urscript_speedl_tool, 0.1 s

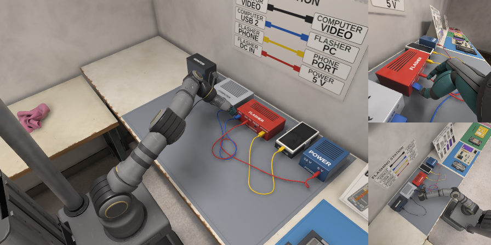R 127 716 767, 47 84 29, 52 0 -85, 16, tips 13 19 104, 13 59 105, 5 37 62. Base. Camera 796, -7 70 71, 99 11 0

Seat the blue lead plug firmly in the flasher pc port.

speedl(in_tool([-0.023, 0.007, 0.091, -0.07, 0.00, 0.11]), a=5)
rq_move(203)
set_thumb([0.000, 0.000, 0.000])
set_index([0.000, 0.000, 0.000])
set_middle([0.000, 0.000, 0.000])
set_base([0.000, 0.000, 0.00])
